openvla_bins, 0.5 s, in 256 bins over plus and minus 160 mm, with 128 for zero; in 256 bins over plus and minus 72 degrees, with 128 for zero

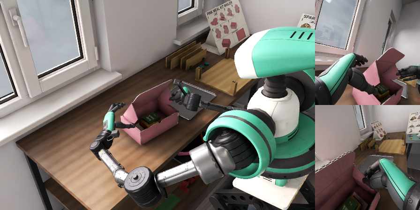R 72 -33 1465, -61 26 74, 51 -58 63, 2, tips 18 40 125, 23 54 126, 5 59 124, -13 57 120, -28 55 109. L -132 46 1341, 67 -16 72, 45 87 -22, 92, tips 15 7 124, 21 -100 126, 4 -100 125, -13 -101 122, -28 -99 105. Base. Camera 998, -1 -80 -60

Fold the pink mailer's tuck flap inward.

128 128 128 128 128 128 0 127 125 130 128 129 128 128 128 128 128 128 128 128 128 128 152 124 150 128 127 127 210 128 122 128 128 133 128 128 135 128 128 134 128 128 135 131 128 128 128
